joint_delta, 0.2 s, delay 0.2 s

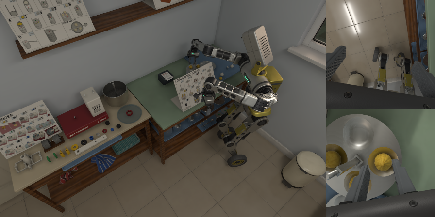R joints 103 16 110 76 -100 -84 33, 393 -545 927, 14 24 -96, 86 -51 0, 38. L joints 132 35 -117 74 -58 99 -146, 490 231 1166, 0 0 -100, 0 -100 0, 110. Torso joints 403. Base. Camera 839 1038 2154, -6 -64 -76, -99 12 -3

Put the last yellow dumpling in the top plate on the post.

R541524467602434486254505 L500499500498500501499500 T499 B500500500
